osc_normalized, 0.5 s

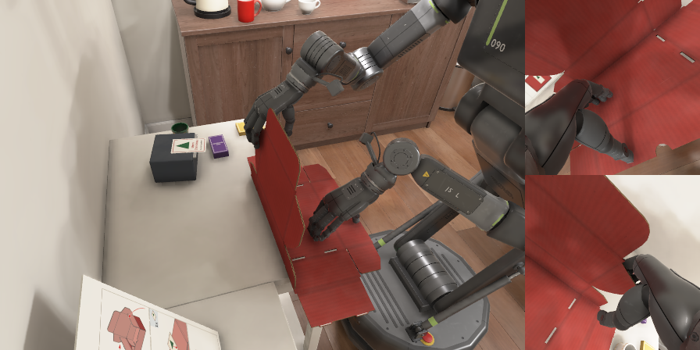R 532 -126 932, 8 0 -100, 99 10 8, 56, tips 15 12 124, 21 84 126, 4 83 125, -12 83 122, -28 84 109. L 428 50 795, 3 0 -100, -100 0 -3, 96, tips 15 9 124, 21 -103 125, 4 -104 125, -12 -104 122, -28 -101 104. Base. Camera 736 518 1444, -20 -71 -68, -96 27 0

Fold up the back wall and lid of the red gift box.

[-0.367, -0.006, -0.276, 0.044, -0.300, 0.061, 0.48, 0.007, 0.148, -0.025, -0.002, -0.052, -0.007, 0.000, -0.035, -0.006, 0.000, -0.025, 0.000, 0.000, -0.023, 0.000, -0.004, -0.001, 0.002, 0.000, 0.000, 0.000, -0.96, 0.000, 0.000, 0.000, 0.000, 0.000, 0.000, -0.002, 0.007, -0.003, 0.000, 0.000, 0.000, 0.000, 0.000, 0.000, 0.000, 0.000, 0.000]
